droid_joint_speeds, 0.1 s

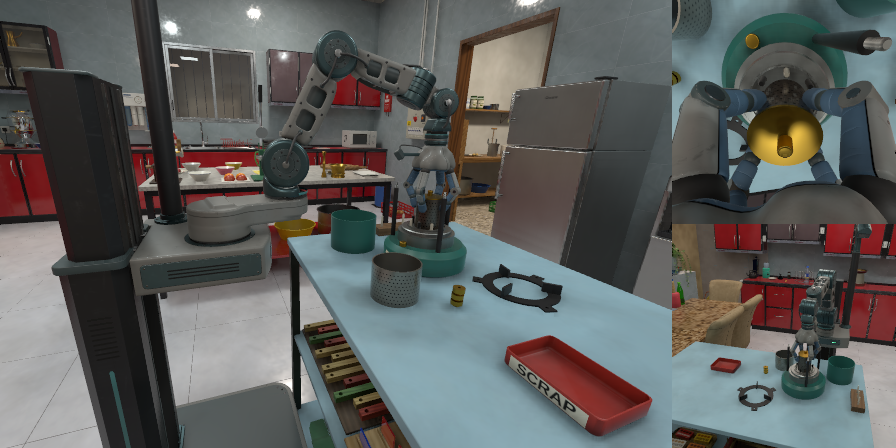R joints -11 21 19 97 0 65 -41, 609 -39 176, 0 0 -100, 86 51 0, 60, tips 0 -39 157, 40 0 157, 0 41 157, -39 0 157. Torso joints 578. Base. Camera 72 -758 374, 33 90 -29, 94 -34 2

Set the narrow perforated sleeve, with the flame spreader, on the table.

[0.01, -0.02, -0.07, -0.10, 0.00, 0.17, 0.01, 0.72, 0.000, 0.000, 0.000, 0.000, 0.000, 0.000, 0.000, 0.000, 0.000, 0.000, 0.000, 0.000, 0.000, 0.000, 0.000, 0.00]
